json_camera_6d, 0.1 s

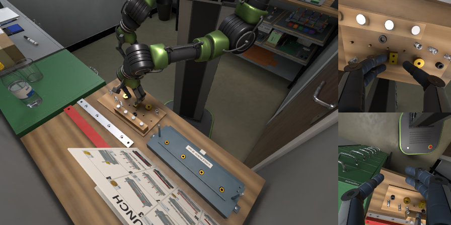R -188 -270 800, -2 58 82, 96 24 -14, 42, tips 0 -30 146, 12 29 147, -12 29 146. L -152 -63 702, -2 58 82, -83 -46 31, 32, tips 0 25 146, 12 -24 147, -12 -24 147. Base. Camera 604, 2 -58 -82
{"right": {"position": [-0.188, -0.270, 0.800], "rotation": [0.278, -0.781, 0.559, 0.960, 0.239, -0.143], "gripper": 0.042, "thumb": [0.000, -0.030, 0.146], "index": [0.012, 0.029, 0.147], "middle": [-0.012, 0.029, 0.146]}, "left": {"position": [-0.152, -0.063, 0.702], "rotation": [-0.557, 0.671, -0.489, -0.830, -0.464, 0.308], "gripper": 0.032, "thumb": [0.000, 0.025, 0.146], "index": [0.012, -0.024, 0.147], "middle": [-0.012, -0.024, 0.147]}, "base": [0.000, 0.000, 0.000]}

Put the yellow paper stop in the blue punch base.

{"right": {"position": [-0.188, -0.270, 0.800], "rotation": [0.278, -0.781, 0.559, 0.960, 0.240, -0.143], "gripper": 0.042, "thumb": [0.000, -0.030, 0.146], "index": [0.012, 0.029, 0.147], "middle": [-0.012, 0.029, 0.146]}, "left": {"position": [-0.149, -0.060, 0.711], "rotation": [-0.484, 0.708, -0.514, -0.875, -0.405, 0.266], "gripper": 0.032, "thumb": [0.000, 0.025, 0.146], "index": [0.012, -0.024, 0.147], "middle": [-0.012, -0.024, 0.147]}, "base": [0.000, 0.000, 0.000]}
